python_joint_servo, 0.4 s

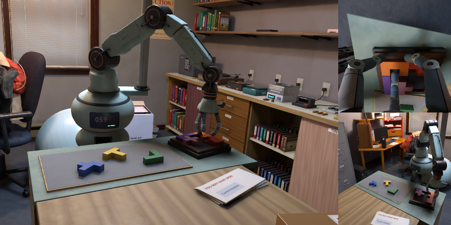R joints -47 47 85 -8 45 60, 375 421 52, 0 -3 -100, 99 -12 0, 49, tips 0 -33 147, 29 17 147, -26 15 147. Torso joints 296. Base. Camera 1531 -70 438, -94 26 -24, 25 97 6
arm.servo_j([-0.828, 0.820, 1.485, -0.148, 0.788, 1.048])
arm.gripper.move(0.049)
arm.move_thumb(0.000, -0.033, 0.147)
arm.move_index(0.029, 0.017, 0.147)
arm.move_middle(-0.026, 0.015, 0.147)
torso.move(0.296)
base.move(0.000, 0.000, 0.000)

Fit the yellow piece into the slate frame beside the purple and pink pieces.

arm.servo_j([-0.752, 0.647, 1.696, -0.177, 0.644, 0.897])
arm.gripper.move(0.045)
arm.move_thumb(0.000, -0.031, 0.147)
arm.move_index(0.027, 0.015, 0.147)
